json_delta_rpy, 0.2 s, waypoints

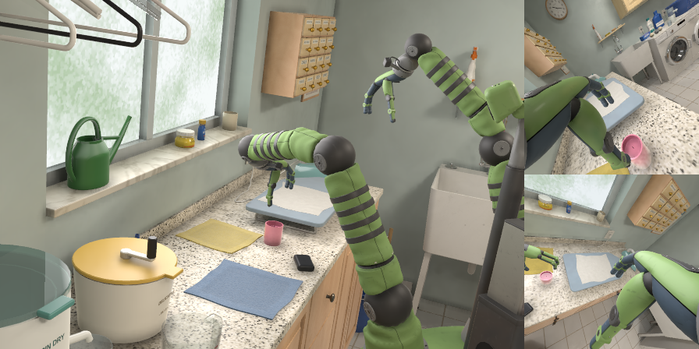R 521 22 485, 0 0 -100, 100 0 0, 118, tips 15 -28 141, 23 110 144, 6 110 144. L 638 280 186, 17 -28 -94, -50 80 -33, 100, tips 15 17 143, 23 -98 144, 6 -98 144. Camera -1034 1167 792, 86 -42 -28, -41 -91 11

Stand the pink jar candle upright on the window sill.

{"right": {"position": {"x": -0.3, "y": 0.0, "z": 0.1}, "rotation": {"roll": 0.1, "pitch": 0.0, "yaw": 0.0}}, "left": {"position": {"x": 8.3, "y": -3.2, "z": -37.2}, "rotation": {"roll": -0.2, "pitch": -0.4, "yaw": -1.5}, "thumb": {"thumb_x": 0.2, "thumb_y": 0.5, "thumb_z": 0.2}, "index": {"index_x": -0.1, "index_y": 0.2, "index_z": -0.2}, "middle": {"middle_x": 0.0, "middle_y": -0.7, "middle_z": 0.0}}}
